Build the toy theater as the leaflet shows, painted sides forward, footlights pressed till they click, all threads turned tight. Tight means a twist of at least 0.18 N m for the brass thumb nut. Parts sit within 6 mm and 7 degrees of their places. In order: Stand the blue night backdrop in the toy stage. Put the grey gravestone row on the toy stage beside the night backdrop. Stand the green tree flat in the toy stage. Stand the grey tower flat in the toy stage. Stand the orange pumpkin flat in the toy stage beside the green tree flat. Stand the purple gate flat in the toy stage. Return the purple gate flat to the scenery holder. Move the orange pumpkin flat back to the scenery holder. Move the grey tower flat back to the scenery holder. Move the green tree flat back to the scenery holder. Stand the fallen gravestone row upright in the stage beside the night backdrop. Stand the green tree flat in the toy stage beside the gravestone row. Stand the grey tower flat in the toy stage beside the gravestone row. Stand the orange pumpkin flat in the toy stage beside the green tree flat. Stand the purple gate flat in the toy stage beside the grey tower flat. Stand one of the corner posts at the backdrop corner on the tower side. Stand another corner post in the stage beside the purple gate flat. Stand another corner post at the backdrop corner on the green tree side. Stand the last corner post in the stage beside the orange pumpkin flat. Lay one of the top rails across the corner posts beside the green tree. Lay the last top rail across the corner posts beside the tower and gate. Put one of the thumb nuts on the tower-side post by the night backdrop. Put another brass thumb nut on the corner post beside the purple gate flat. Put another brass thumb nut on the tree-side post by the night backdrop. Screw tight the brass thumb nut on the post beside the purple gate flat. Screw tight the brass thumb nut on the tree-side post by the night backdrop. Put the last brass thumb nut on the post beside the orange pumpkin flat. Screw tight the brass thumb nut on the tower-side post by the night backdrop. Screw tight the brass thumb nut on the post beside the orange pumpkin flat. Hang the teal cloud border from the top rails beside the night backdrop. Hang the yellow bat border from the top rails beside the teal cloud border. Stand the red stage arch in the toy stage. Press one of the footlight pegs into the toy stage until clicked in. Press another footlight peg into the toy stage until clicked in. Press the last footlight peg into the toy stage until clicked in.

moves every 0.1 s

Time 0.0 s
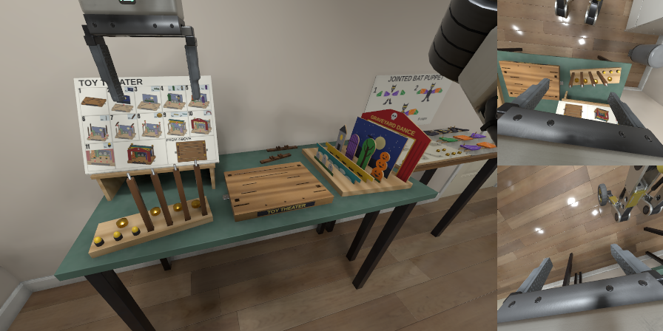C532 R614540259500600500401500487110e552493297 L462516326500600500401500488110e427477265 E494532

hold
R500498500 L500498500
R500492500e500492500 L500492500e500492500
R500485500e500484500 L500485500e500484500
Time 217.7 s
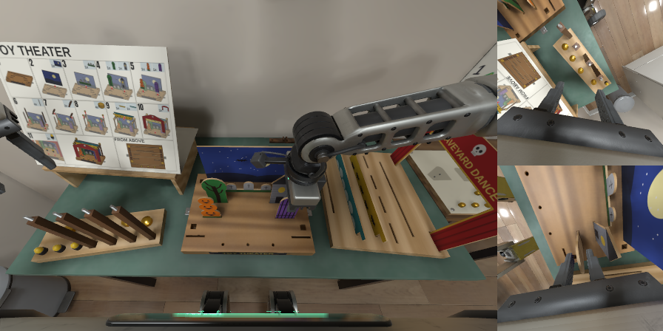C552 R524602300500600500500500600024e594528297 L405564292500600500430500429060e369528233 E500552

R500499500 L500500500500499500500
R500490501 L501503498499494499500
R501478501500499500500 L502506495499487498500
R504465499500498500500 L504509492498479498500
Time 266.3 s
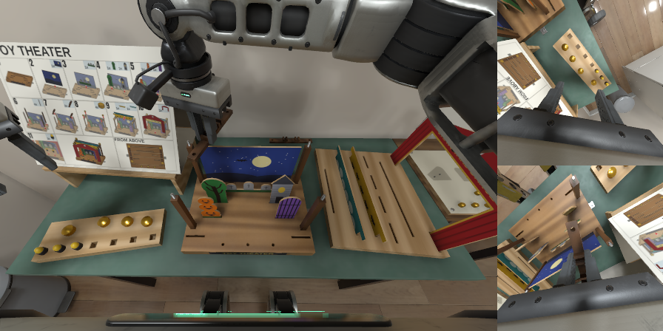C552 R474568319501600500405500532017e547516306 L405564292500600500430500429060e369528233 E500552

R464509466500476501500
R467511469500478501500
R476512477500483500500
R485511486499490500500
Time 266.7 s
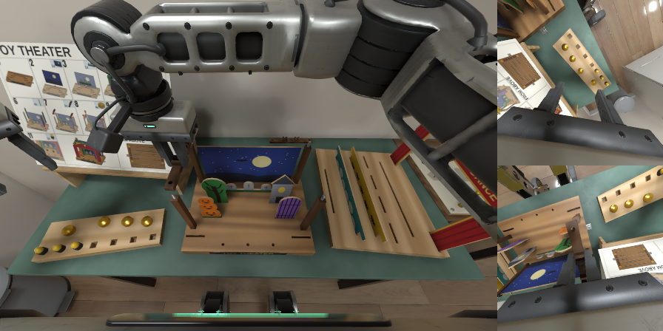C552 R462573307500600500400500503017e535518305 L405564292500600500430500429060e369528233 E500552

R493509494499495500500
R498506498
hold
hold
R500500500
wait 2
R500501500
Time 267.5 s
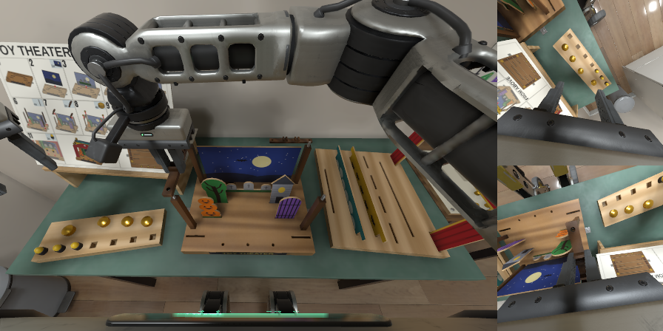C552 R461575306500600500400500500017e533520304 L405564292500600500430500429060e369528233 E500552

R500504500
R500506500
R499506500
R499505500
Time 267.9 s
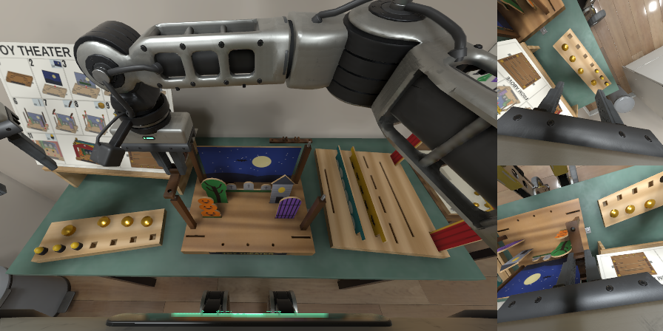C552 R461577306500600500400500500017e533521304 L405564292500600500430500429060e369528233 E500552

R500505500
R500506500
R500506500
R500506500
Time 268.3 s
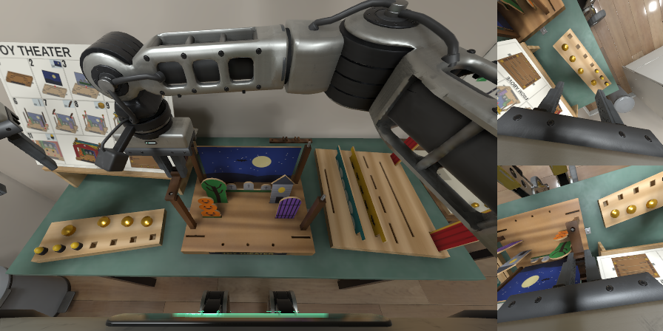C552 R460580306500600500400500500017e533522304 L405564292500600500430500429060e369528233 E500552

R500505500
R500505500
hold
hold
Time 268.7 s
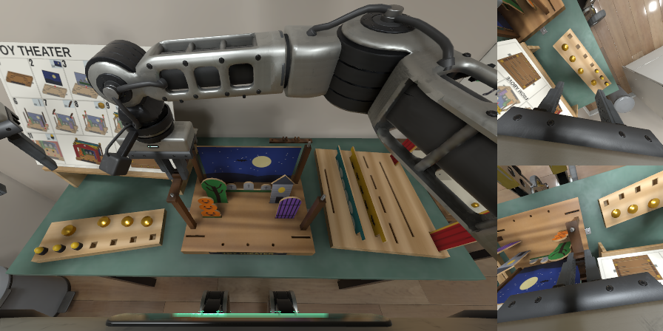C552 R460582306500600500400500500017e533523304 L405564292500600500430500429060e369528233 E500552

hold
R500501500500500500511
hold
hold
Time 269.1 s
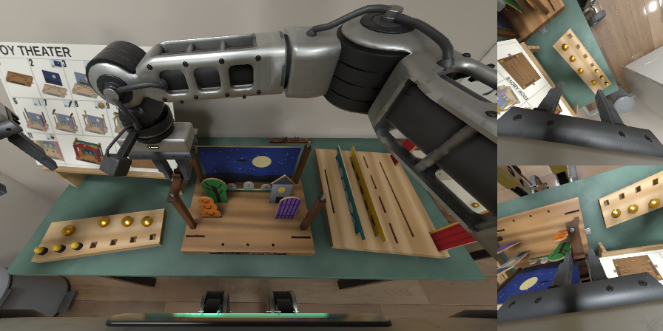C552 R460582306500600500400500500028e533523304 L405564292500600500430500429060e369528233 E500552

hold
R501497500
R502488501
R505478505500503501500
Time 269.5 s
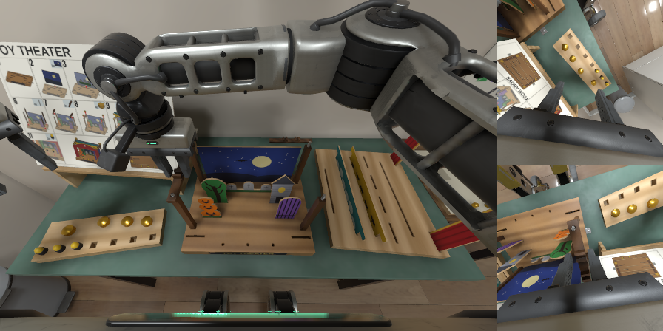C552 R461578306500600500400500501028e533522304 L405564292500600500430500429060e369528233 E500552

R513472513500508502500
R522473522500514503504
R530482530501519504500
R536493535501522504500
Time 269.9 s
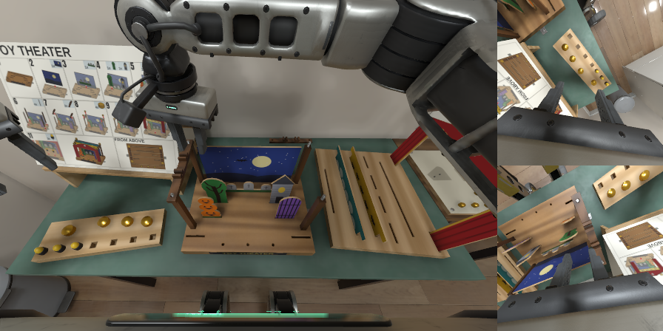C552 R471569316495600502403495524032e544517306 L405564292500600500430500429060e369528233 E500552

R538503538501524504500
R538509538501524504500
R538514537502523504500
R537516537503523504500
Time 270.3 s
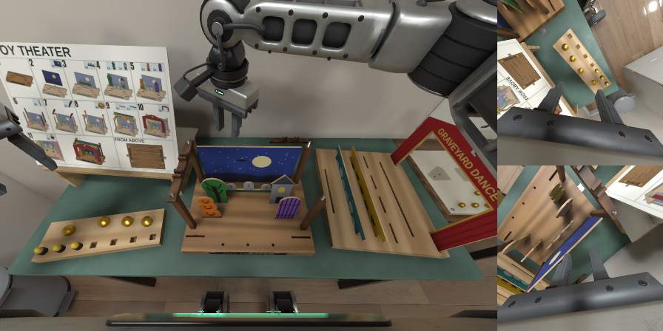C552 R488573333490599506418488556032e560520307 L405564292500600500430500429060e369528233 E500552

R537519537503522503500
R536521536503522503500
R536522535504522503500
R536523535504522502500
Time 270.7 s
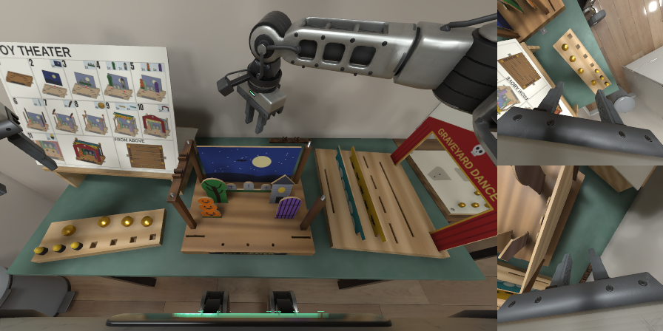C552 R503582349489598515441481579032e572525306 L405564292500600500430500429060e369528233 E500552

R535525535504521502500
R534527534504520502500
R534528533504520502500
R534529533504520501500
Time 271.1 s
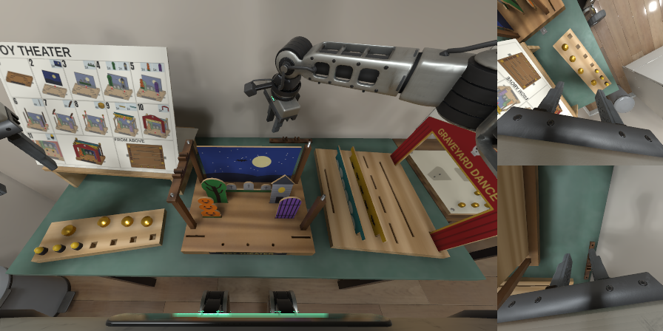C552 R518594364492597523468476592032e577531304 L405564292500600500430500429060e369528233 E500552

R533532532504519500500
R530534530504518500500
R527535526504517501500
R523534522504514500500
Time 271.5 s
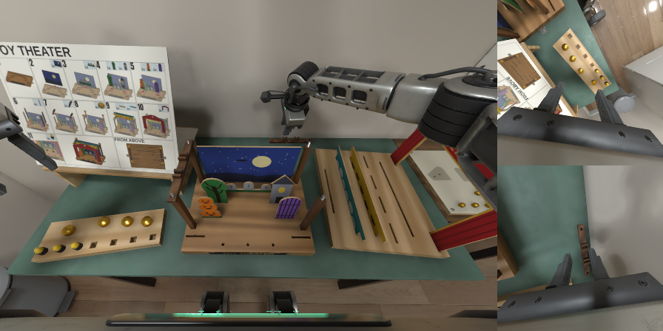C552 R531609376498596529494471595032e575538304 L405564292500600500430500429060e369528233 E500552

R515528514502509500500
R507520507501504500500
R502511503
R500506501
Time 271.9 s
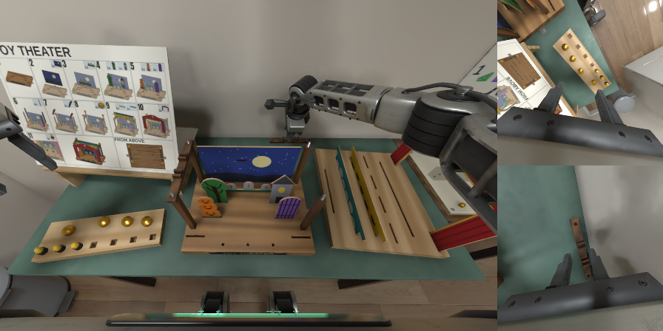C552 R534617379500595531499469595032e572544304 L405564292500600500430500429060e369528233 E500552

hold
hold
hold
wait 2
R500508503
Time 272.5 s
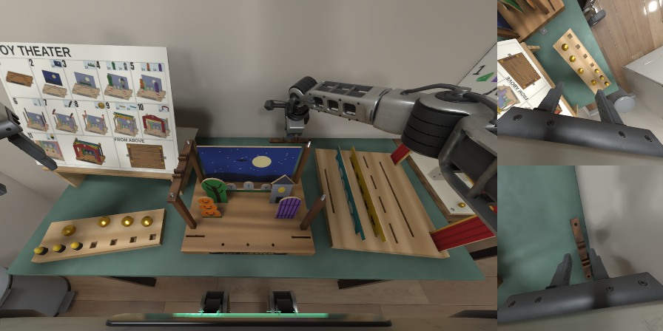C552 R534617379500595531499469595032e572544304 L405564292500600500430500429060e369528233 E500552

R500516505
R500521506
R500521507
R500519506
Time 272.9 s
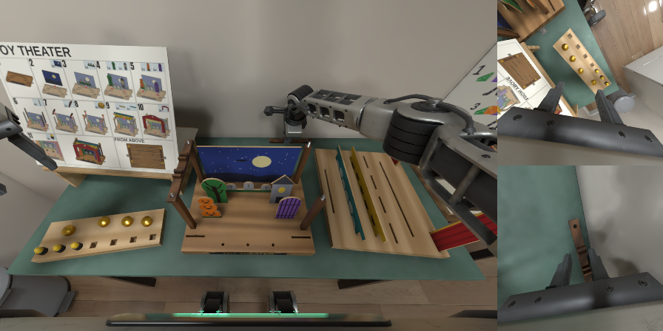C552 R534625382500595531499469595032e565549304 L405564292500600500430500429060e369528233 E500552

R499514505
R500507503
hold
hold
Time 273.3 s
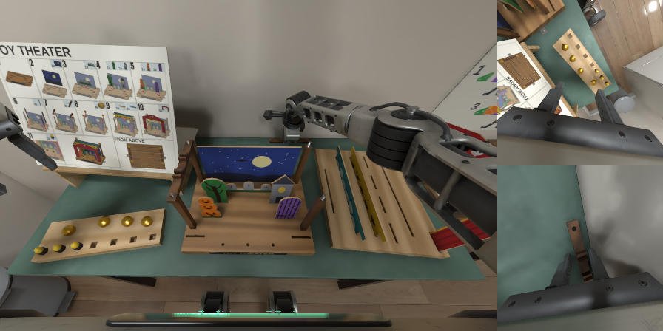C552 R534629383500595531499469595032e561551303 L405564292500600500430500429060e369528233 E500552

R500500500500500500468
hold
hold
hold
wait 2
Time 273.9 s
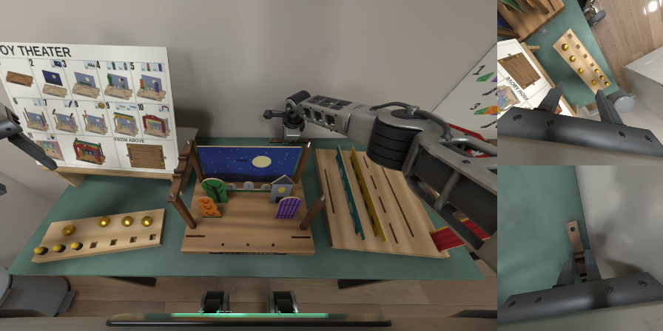C552 R534629383499595531499469595017e561551304 L405564292500600500430500429060e369528233 E500552

hold
hold
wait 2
R500491500
R500479500
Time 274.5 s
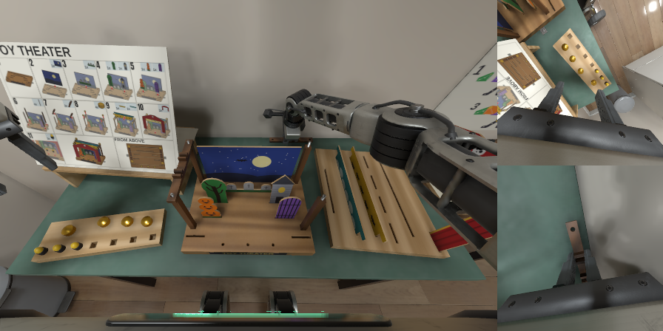C552 R534626383500595531499469595017e562551304 L405564292500600500430500429060e369528233 E500552

R500465497500503500500
R501456492499506500500
R502450486498510500500
R501450479497514500500
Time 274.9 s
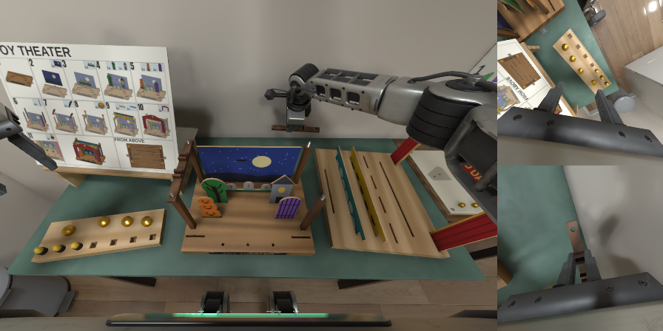C552 R534607378503596529510471595017e572540304 L405564292500600500430500429060e369528233 E500552

R501452471496519501500e521468499
R502455466495523501500
R502458462494527502500
R501461459494529503500
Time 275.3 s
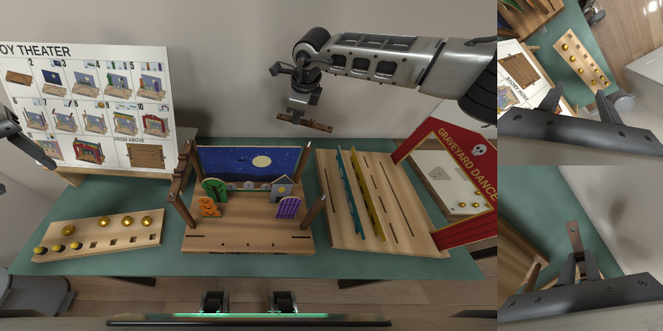C552 R535588363509597521543477587017e581527303 L405564292500600500430500429060e369528233 E500552

R501464456494531503500
R501467453494532504500
R501470452494533505500
R500474451495534505500
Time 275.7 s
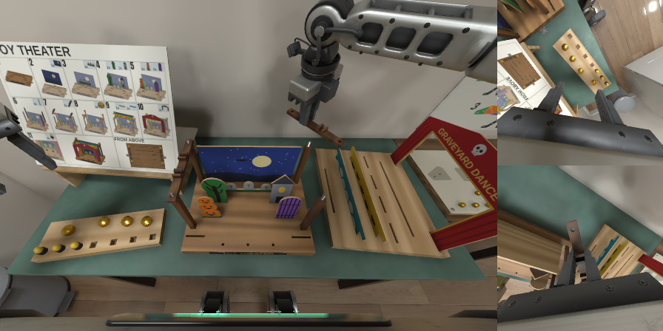C552 R536574343510599509580487559017e589521299 L405564292500600500430500429060e369528233 E500552

R499479451496534506500
R499485452496534506500
R499494455497532506500e521497485
R499502461498529506500e518499486
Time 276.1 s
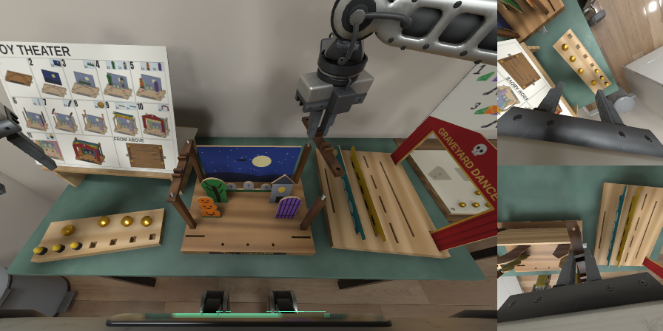C552 R536569324503600502599496516017e598518293 L405564292500600500430500429060e369528233 E500552

R499510472498520504500
R499514484498511503500
R499512493499505502500
R500507498
